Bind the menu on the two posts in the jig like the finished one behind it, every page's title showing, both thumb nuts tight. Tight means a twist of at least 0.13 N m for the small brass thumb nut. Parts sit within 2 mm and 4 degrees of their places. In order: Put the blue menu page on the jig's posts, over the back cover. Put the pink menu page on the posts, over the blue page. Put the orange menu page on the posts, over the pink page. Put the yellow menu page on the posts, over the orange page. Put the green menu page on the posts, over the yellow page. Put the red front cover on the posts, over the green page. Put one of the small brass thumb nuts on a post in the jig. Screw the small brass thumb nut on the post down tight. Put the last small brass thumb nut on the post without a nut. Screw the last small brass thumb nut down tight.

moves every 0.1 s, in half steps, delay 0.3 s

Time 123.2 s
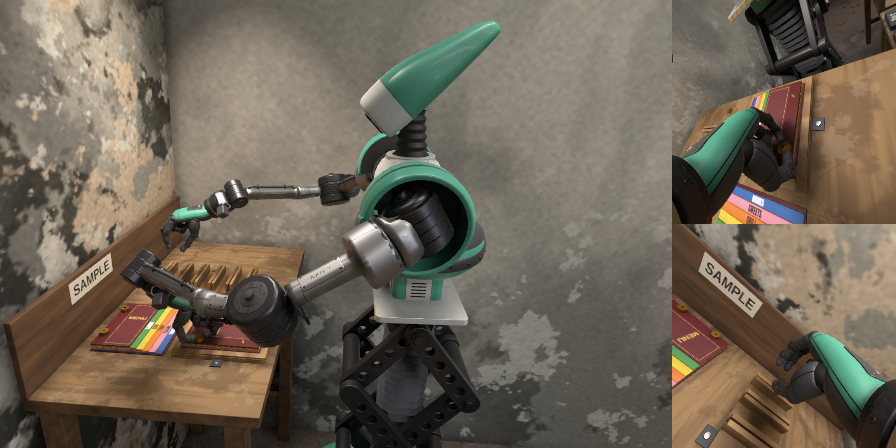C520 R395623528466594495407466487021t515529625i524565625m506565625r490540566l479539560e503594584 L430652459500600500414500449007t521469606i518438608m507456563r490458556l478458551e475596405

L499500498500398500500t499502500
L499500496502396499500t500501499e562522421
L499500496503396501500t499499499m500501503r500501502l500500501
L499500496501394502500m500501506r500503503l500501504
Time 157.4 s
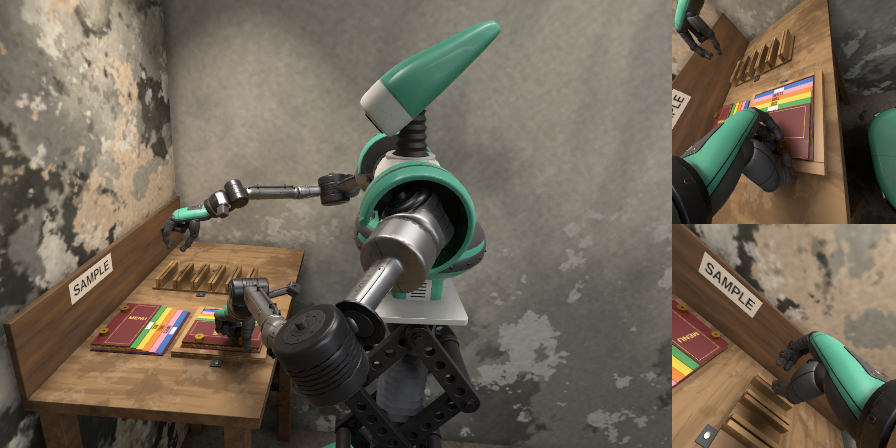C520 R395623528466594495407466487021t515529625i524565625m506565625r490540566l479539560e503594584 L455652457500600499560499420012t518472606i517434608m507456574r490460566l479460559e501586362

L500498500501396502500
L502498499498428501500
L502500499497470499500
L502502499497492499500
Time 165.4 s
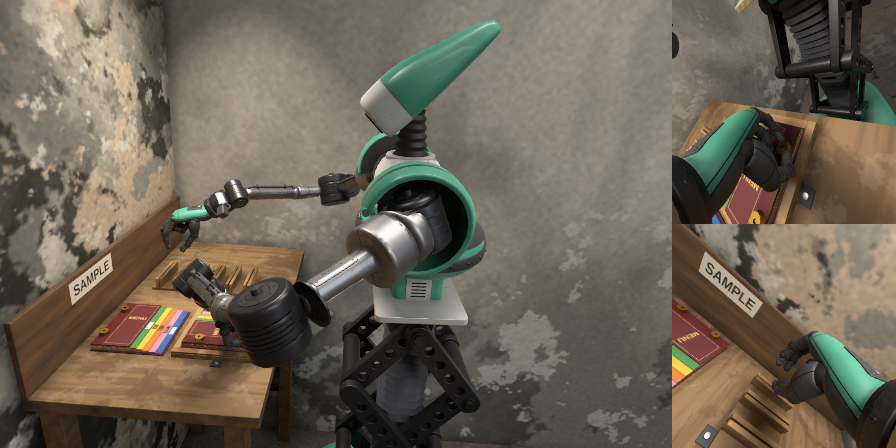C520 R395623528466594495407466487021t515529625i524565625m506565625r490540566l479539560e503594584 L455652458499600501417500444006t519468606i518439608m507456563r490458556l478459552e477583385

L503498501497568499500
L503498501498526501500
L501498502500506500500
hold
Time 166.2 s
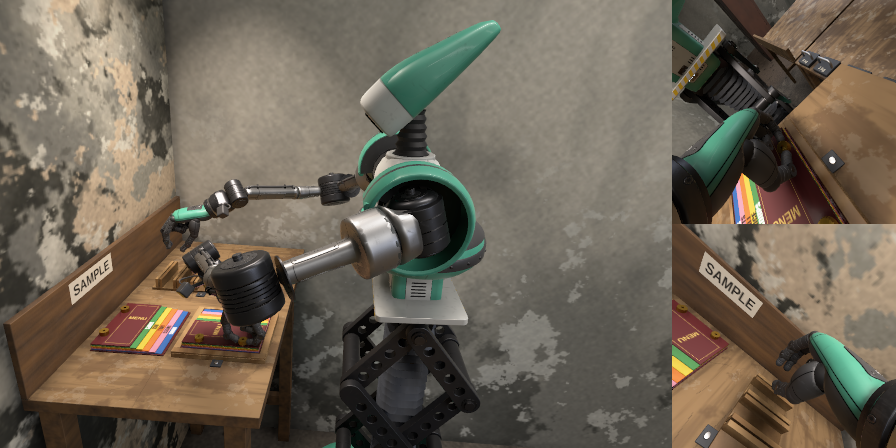C520 R395623528466594495407466487021t515529625i524565625m506565625r490540566l479539560e503594584 L455652458500600500402500521007t519468606i518439608m507455563r489457555l478458551e470582399

L501496502500492500500
L500498500500480500500t500502500i500498500
L500500500500448500500t500503500i500498500
L499500498500414500500t500503500i500497500e526504443
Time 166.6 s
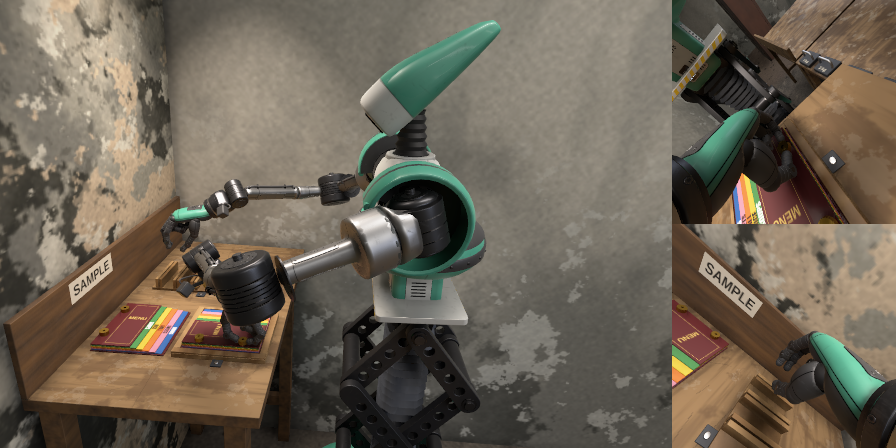C520 R395623528466594495407466487021t515529625i524565625m506565625r490540566l479539560e503593584 L455652458500600500402500518009t519470607i518437608m507455563r490458556l478458551e470582399

L497500499500398500500t499501500m500500501r500500501l500500501
L497500499500394500500m500501505r500501502l500501501
L499500496503392501500m500500506r500501506l501502505e553498417
L499500496503392501500t499500500m500500506r500501504l501501503
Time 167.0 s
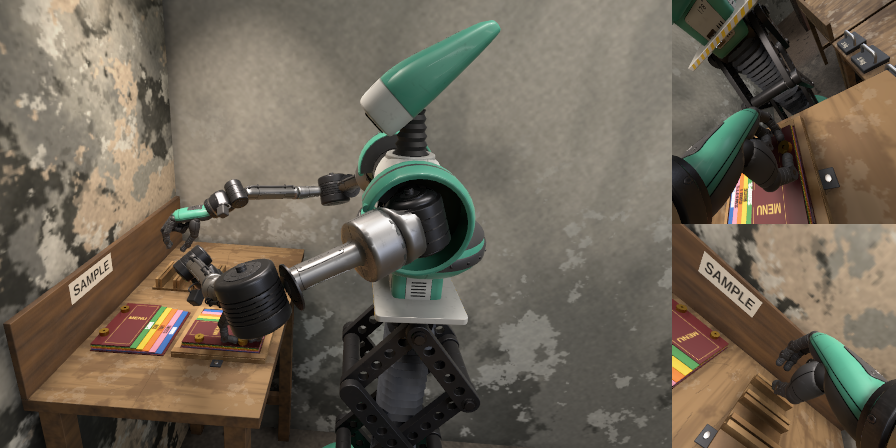C520 R395623528466594495407466487021t515529625i524565625m506565625r490540566l479539560e503593584 L455652459500600499407500464013t519473607i518434608m507455563r490458556l478458551e475583389

L499500498503392501500m499501505l501501505
L499500498503394501500m499501504r500501505l501501504e557482437
L501500496500402500500m500501503
L501500496500410500500i499500500r500500502
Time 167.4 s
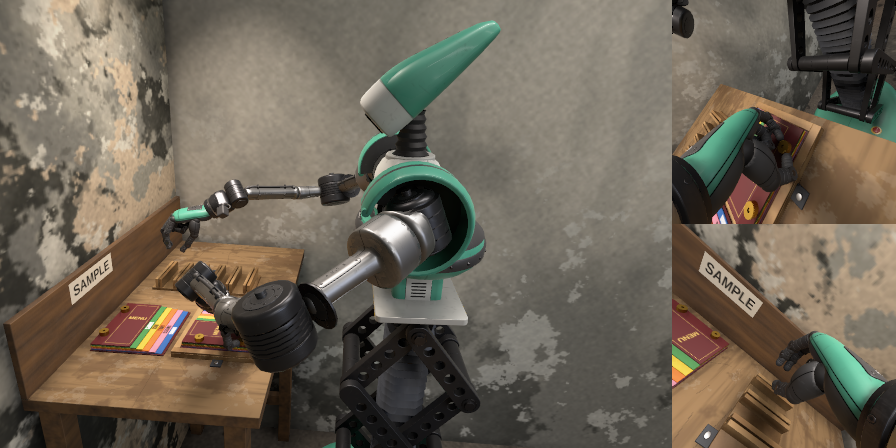C520 R395623528466594495407466487021t515529625i524565625m506565625r490540566l479539560e503594584 L454652458500600499461499408012t518472607i518434608m506456571r490459561l478460555e487582372

L501500497501418502500r500500501l500500501
L504500499503424501500
L503500501503424501500r500500501
L502500499500420500500
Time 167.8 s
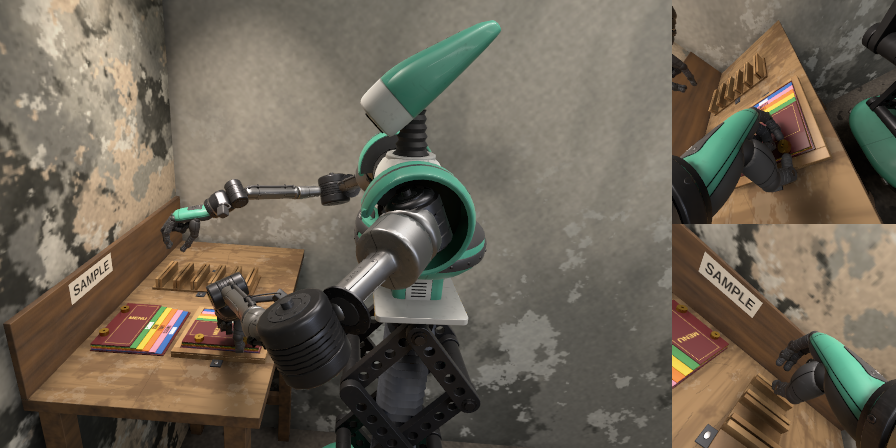C520 R395623528466594495407466487021t515529625i524565625m506565625r490540566l479539560e503594584 L454652457500600499528499404012t518472607i517434608m506457574r490460565l479461559e496579363

L499498498500410500500
L499498498501398502500
L500498500499392503500e479562545
L501498502499394503500
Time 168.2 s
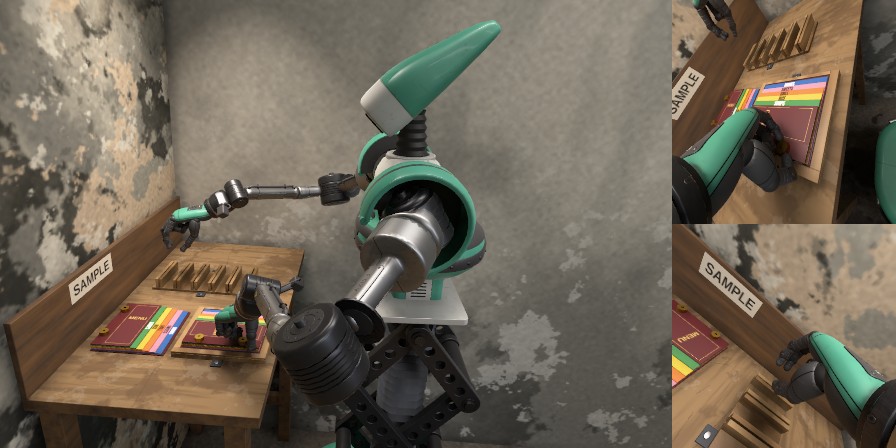C520 R395623528466594495407466487021t515529625i524565625m506565625r490540566l479539560e503594584 L455652457501600500577499437012t518472607i517434608m506457574r490460566l479461559e500585363

L501498502498424501500m500500501
L502500499498466501500
hold
hold
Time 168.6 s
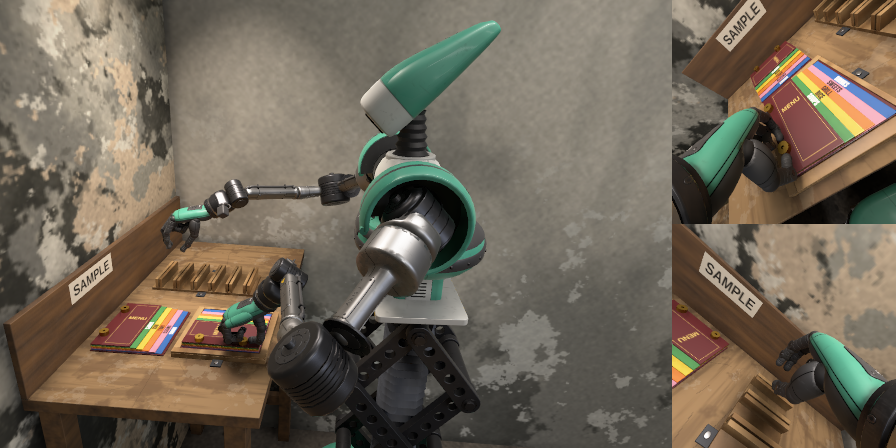C520 R395623528466594495407466487021t515529625i524565625m506565625r490540566l479539560e503594584 L455651457500600501600500502012t518472607i517434608m506457574r490460566l479461559e496597373

hold
hold
Lt500496500i501504500
L500502500499502498500t500495500i501505500
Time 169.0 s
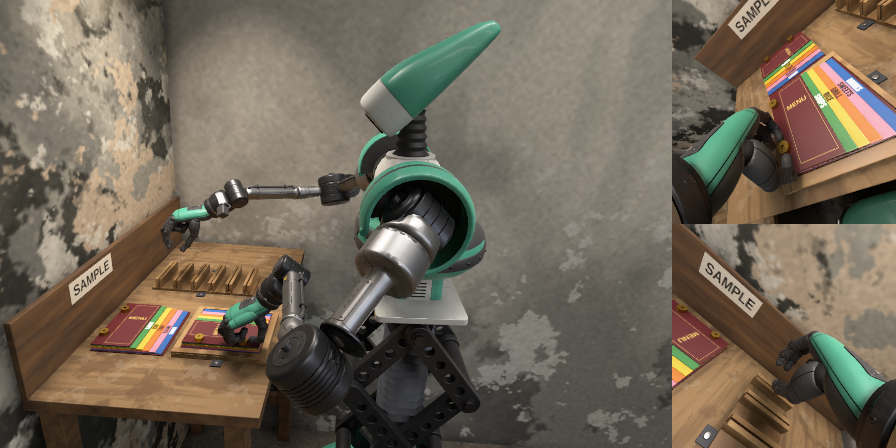C520 R395623528466594495407466487021t515529625i524565625m506565625r490540566l479539560e503594584 L455652457499600500600501505012t518472607i517434608m506457574r490460566l479461559e496598374

L500502500500510500500i501506500
L500500500500522500500t500501499i500501499
L500500500500554500500t501496497i501506496m500500498r500500499l500500499
L498502501499588498500t501489494i502511493m500500497r500500497l501500497e520438445
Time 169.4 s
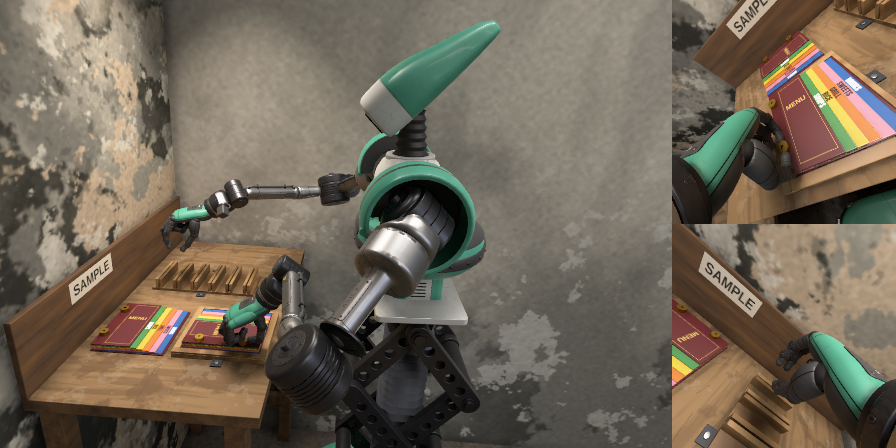C520 R395623528466594495407466487021t515529625i524565625m506565625r490540566l479539560e503594584 L455652457500600500600500502007t518469607i518438609m506457574r490460566l479461559e496598374

L500502500499604498500t501486493i503514492m500500497
L500500500500604500500m500500497r500500497l501499497
L500500500502596499500t501485494i502515493m500500497r500500497
L501502502502588499500m500500497l500500498
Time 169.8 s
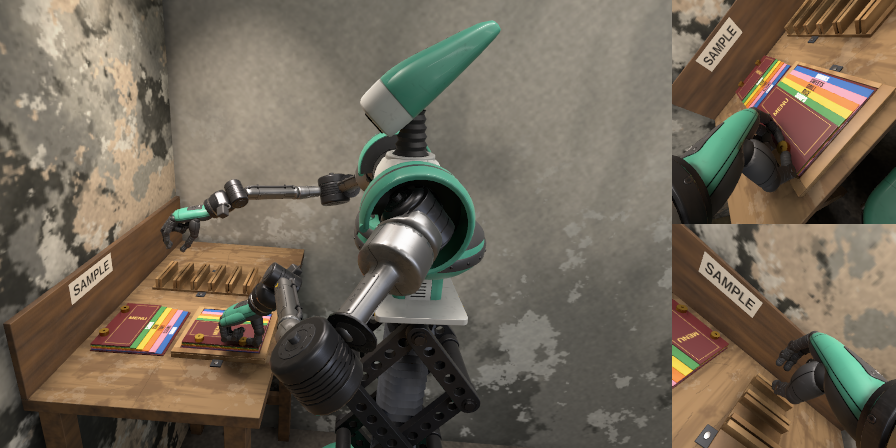C520 R395623528466594495407466487021t515529625i524565625m506565625r490540566l479539560e503594584 L455652457501600499586499449006t518469606i519438607m507457572r490460563l479461557e499587365

L499502503500580500500t501486493m500500497r500500497l500500498
L498502501499576498500
L498502501499580498500t501485492m500500497r500499497l500499498
L501502502500586500500
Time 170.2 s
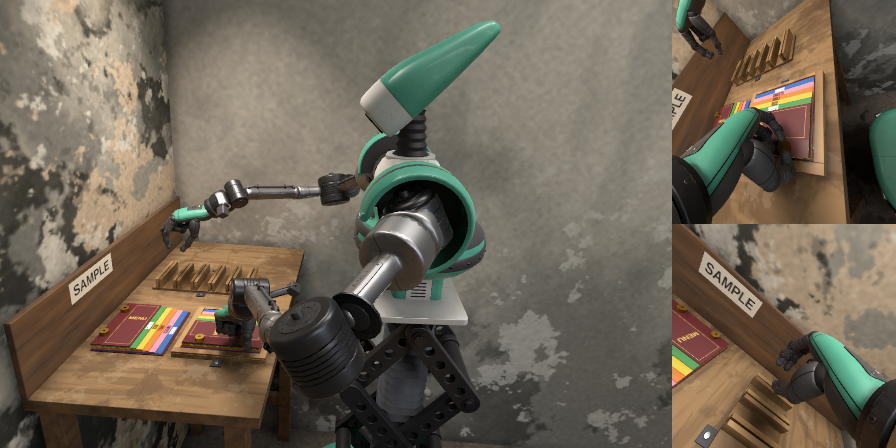C520 R395623528466594495407466487021t515529625i524565625m506565625r490540566l479539560e503594584 L455652457500600499536500407006t519468606i520439608m507457568r490460560l479460554e496579363

L501502502500596500500m500500497l500499498
L501502504499604498500e442514561
L501502504499608498500m500499498r500499499l500499499
L503500503497608499500
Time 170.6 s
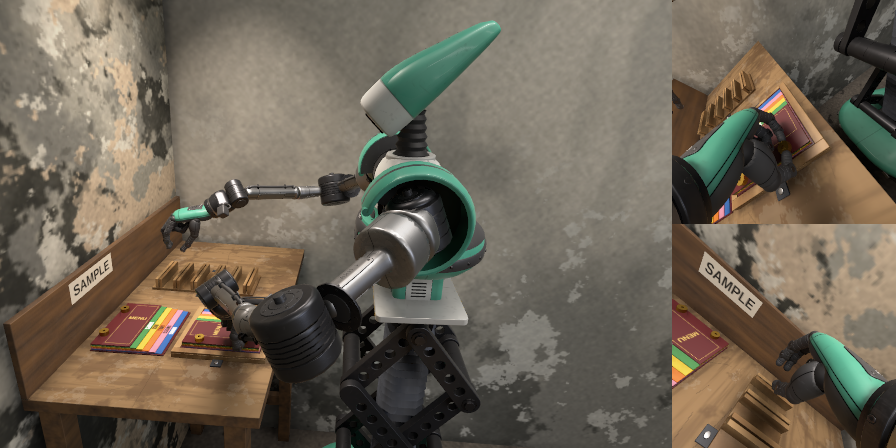C520 R395623528466594495407466487021t515529625i524565625m506565625r490540566l479539560e503594584 L454652458499600500473500404006t519468606i520439608m507457565r490459557l478459552e488580370

L503500501497608499500e443502582
L503500501497608499500m500499500r499498499
L503500501497608499500
L503500501496604501500e466490574
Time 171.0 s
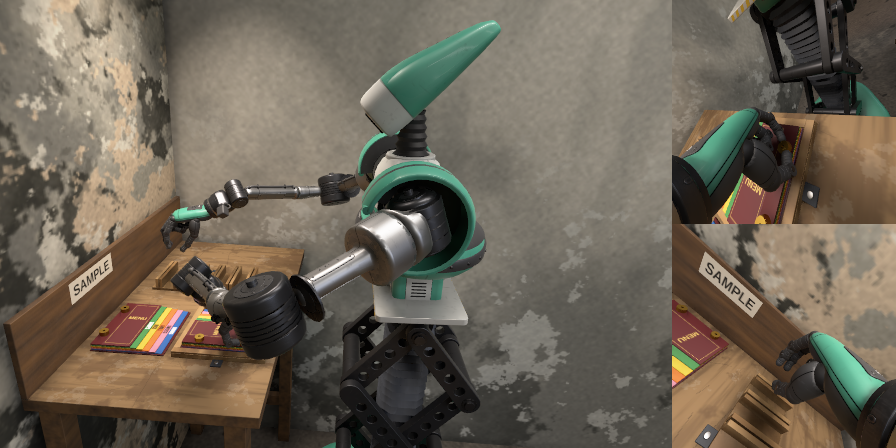C520 R395624528466594495407466487021t515529625i524565625m506565625r490540566l479539560e503594584 L455652458500600501412500452006t519468606i520439608m507456563r490458556l478458551e476581385

L502498499496568501500
L500498500497528499500
hold
L500500500498500501500t500487493i501514492
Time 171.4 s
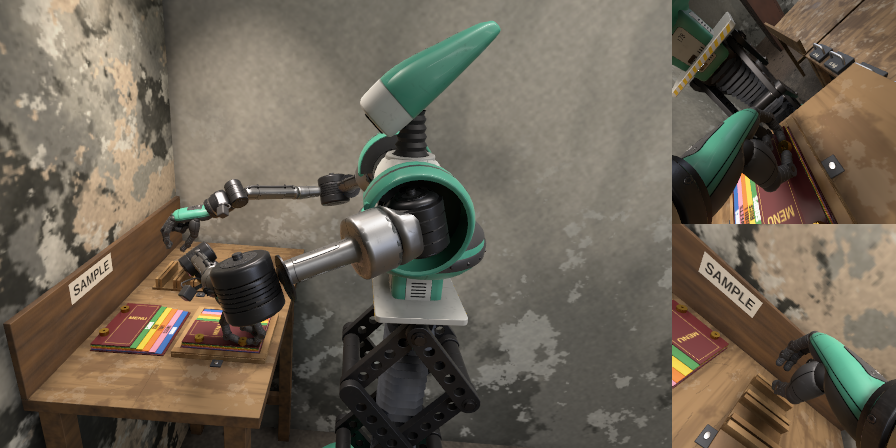C520 R395623528466594495407466487021t515529625i524565625m506565625r490540566l479539560e503594584 L455652459500600501402500518007t519468606i520439608m507455563r490457556l478458551e470580399

Lt500488494i501513493
Lt499492496i499509495m500500499
Lt499494497i499507496
Lt499495498i500506497
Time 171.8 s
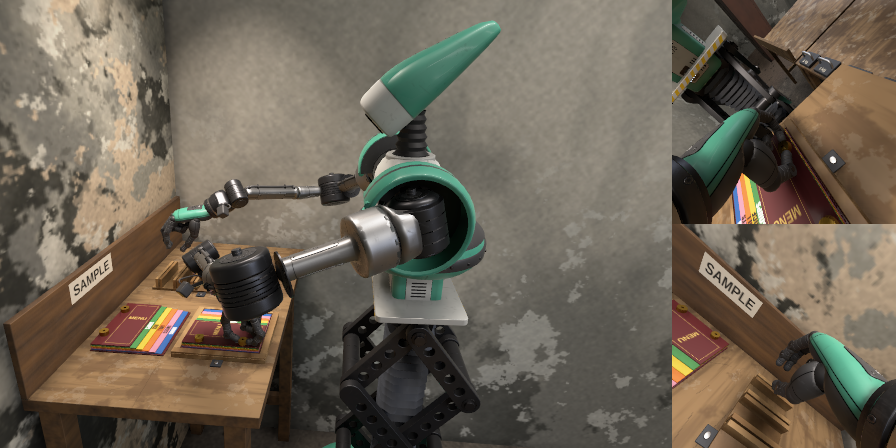C520 R395623528466594495407466487021t515529625i524565625m506565625r490540566l479539560e503594584 L455652459501600500402500520006t519468606i520439608m507455563r490457556l478458551e469580400

L501498502t500498499i502503499m500500501
Lt500501500i501500500m500500501
L501498502500492500500i501499500
L501498502500480500500t500502500i501498500
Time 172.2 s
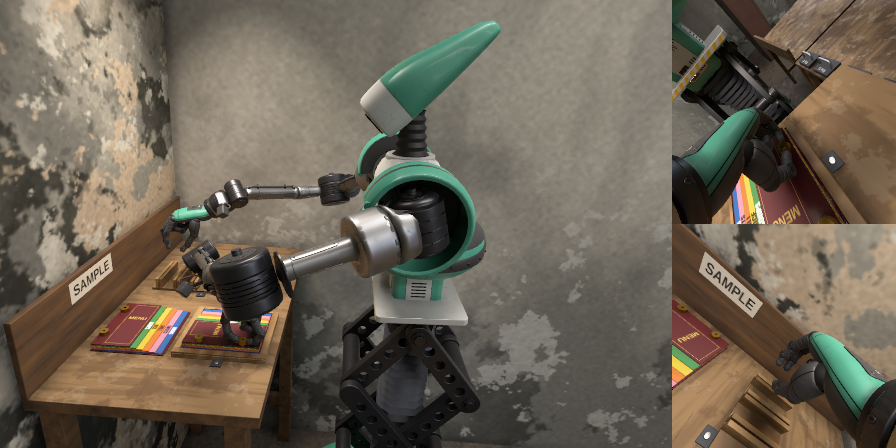C520 R395623528466594495407466487021t515529625i524565625m506565625r490540566l479539560e503594584 L455652458500600500402500520007t519468606i518438608m507455562r490457556l478458551e469580400

L500500500501446502500t500503501i501498500
L499500498501410502500t500503501i500497500e528504438
L499500496502392499500t500502500m500500501r500501501l500500501
L497500499502388499500t499500499i499499499m500501505r500502504l501502503
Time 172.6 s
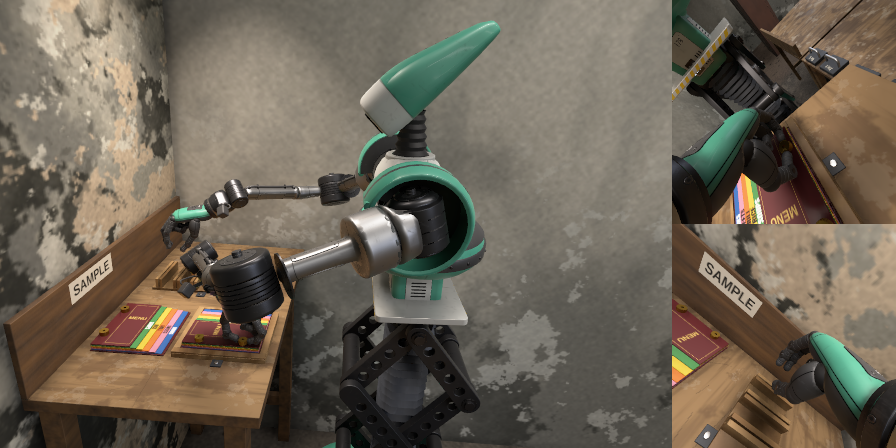C520 R395623528466594495407466487021t515529625i524565625m506565625r490540566l479539560e503594584 L455652459500600500400500501011t519471607i520436609m507455563r490457556l478458551e471581396

R502500499 L497500499502388499500i498500499m500500506l501503504e554496415
L499498496501388502500t498499499m500500506r500501506l500501504
L499500496501390502500m500500505r500501505l500500503
L499500496503394501500m500501505r500500504l500500503
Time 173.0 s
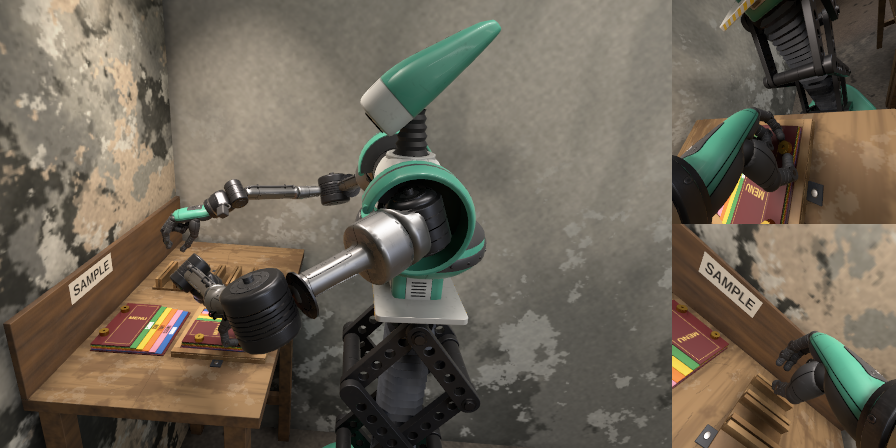C520 R395623528466594495407466487021t515529625i524565625m506565625r490540566l479539560e503594584 L455652459500600499431500428013t519472607i519434608m507456567r490459559l478460554e480581379

L501500496503402501500r500500502
L501498497503410501500r500500502
L502498499503418501500l501500501
L502500499502422499500l501500501
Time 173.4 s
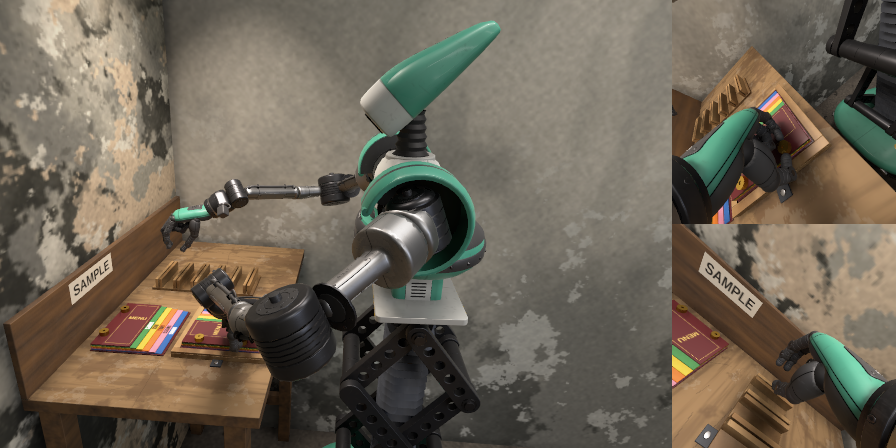C520 R396623528466594495407466487021t515529625i524565625m506565625r490540566l479539560e503594584 L454652457500600499502499400012t517472606i518434608m507456573r490460564l478460558e492578366

L502498499500418500500
L501498497501412502500l500501501
L501498497501404502500
L502498499501394502500
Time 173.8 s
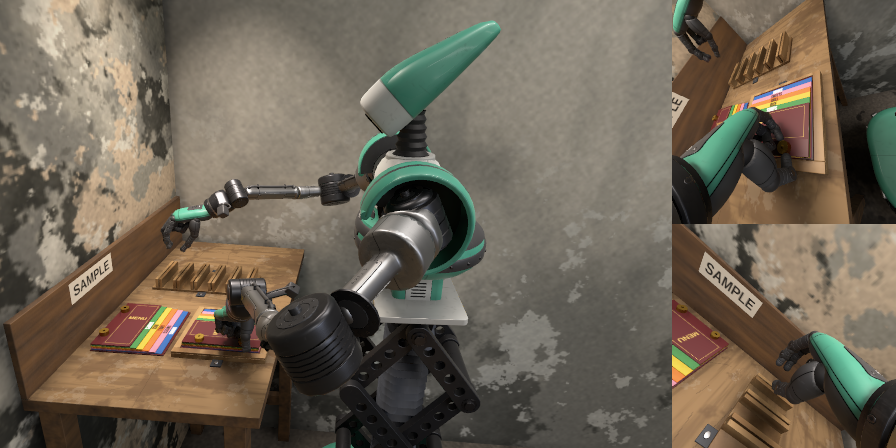C520 R395623528466594495407466487021t515529625i524565625m506565625r490540566l479539560e503594584 L455652457501600500558499419012t517472606i518434608m507456574r490460566l479460559e498581362

L500498500499388503500
L501498502498388501500
L502500499498420501500
L504500499498464501500
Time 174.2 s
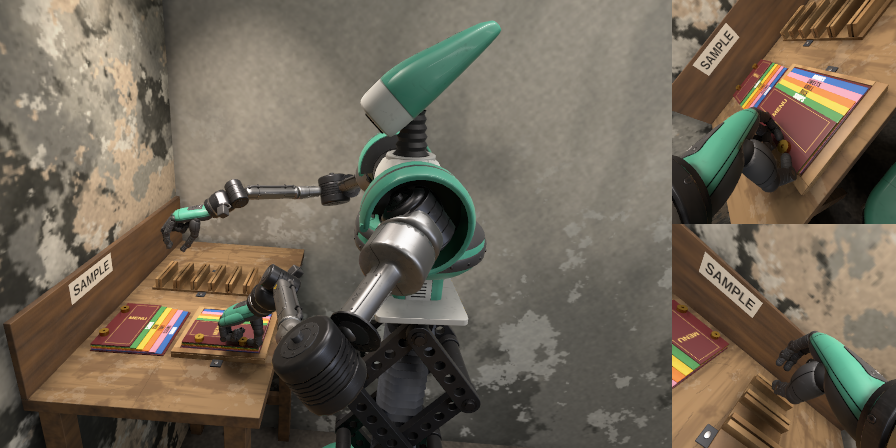C520 R396623528466594495407466487021t515529625i524565625m506565625r490540566l479539560e503594584 L455652457500600501598500481012t517472606i518434608m507456574r490460566l478461560e498593369

hold
hold
L500500500
hold
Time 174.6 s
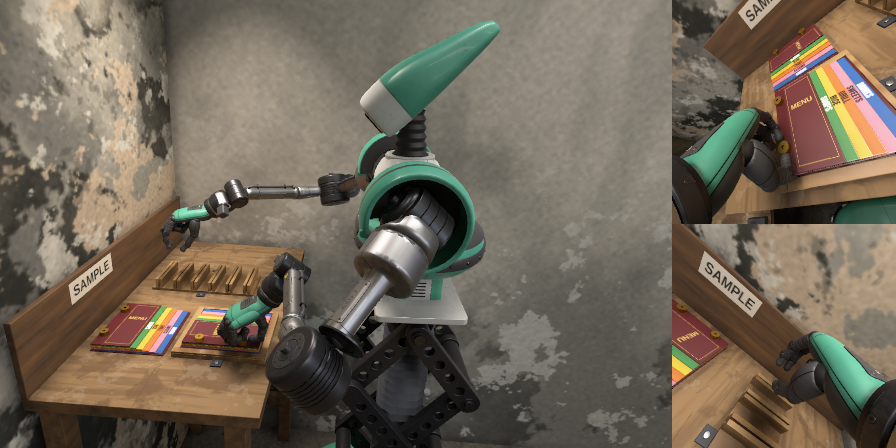C520 R395623528466594495407466487021t515529625i524565625m506565625r490540566l479539560e503594584 L455652457499600501598500518012t517472606i518434608m507456574r490460566l478461560e495601377

Lt500496500i500504500
L500502500t500495500i500505500
L500502500500502500500i500505500
Lt500501500i500501500
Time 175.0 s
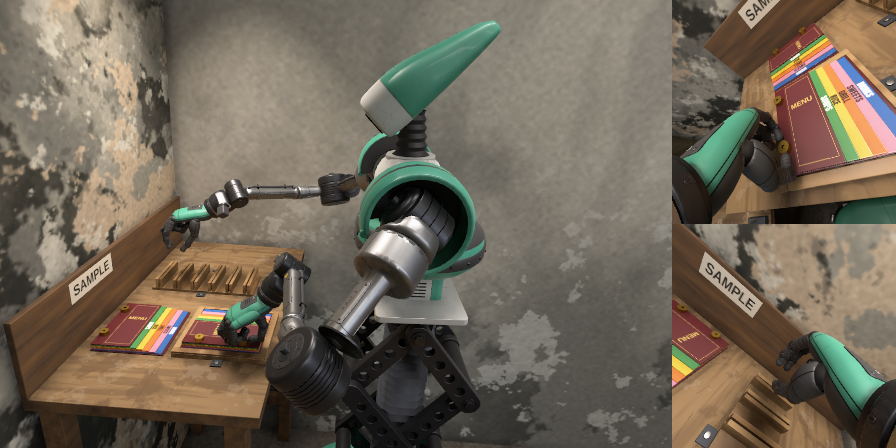C520 R395623528466594495407466487021t515529625i524565625m506565625r490540566l479539560e503594584 L455652457500600500598500518010t517471606i518435608m507456574r490460566l478461560e495601377

Lt501494497i501507496m500500498r500500498l501499498
L500502500500502500500t502487493i503513492m500500497r500500497
L500502500500512500500t502483491i503516490m500500497r500500497l501499497
L500500500500542500500t502484492i503515491m500500497r500500497e508468466
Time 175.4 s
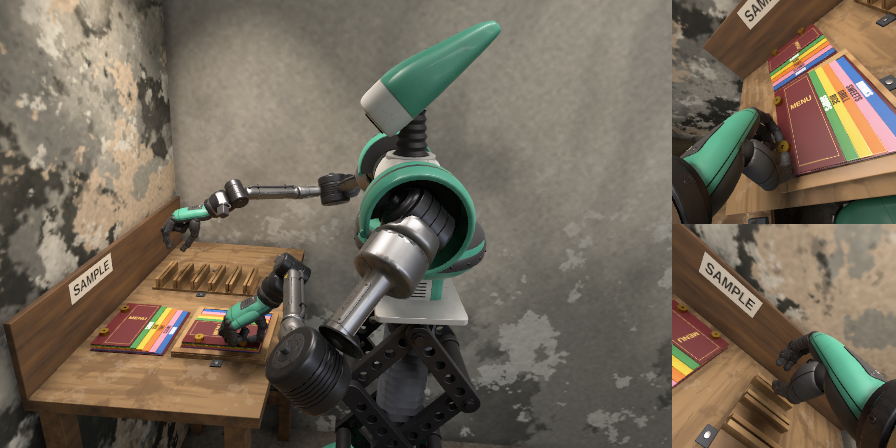C520 R396623528466594495407466487021t515529625i524565625m506565625r490540566l479539560e503594584 L455652457500600500599500517007t517469606i518438608m507456573r490460565l478461559e495601377

L499500503499568498500t503483492i500517491m500500497r500500497l500500498
L497502503499580498500m500500497r500500497l500500498
L497502503500582500500t505483491m500500497r500500497l500500498
L498502501500580500500
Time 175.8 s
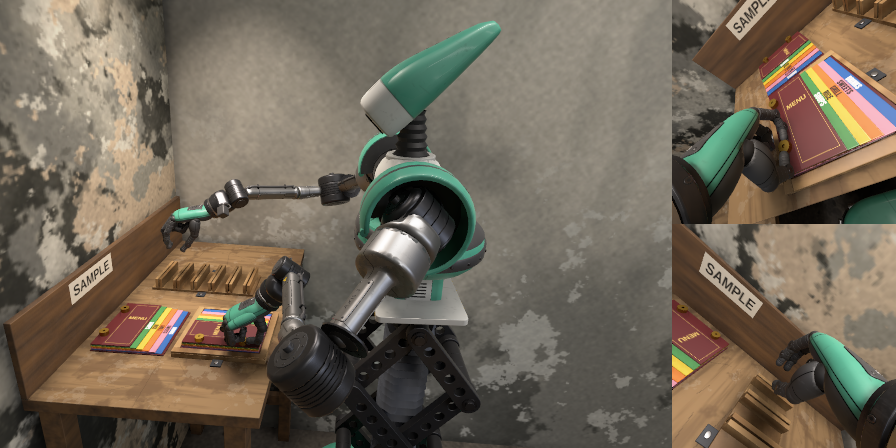C520 R396623528466594495407466487021t515529625i524565625m506565625r490540566l479539560e503594584 L455652456500600500599500489005t516468606i525439607m507456569r490460561l479460556e497595371

L498502501500570500500i500517490m500500497r500499497l500499498e505456477
L498502501501540502500
hold
L501504502500502500500m500499498r500499499l500499498
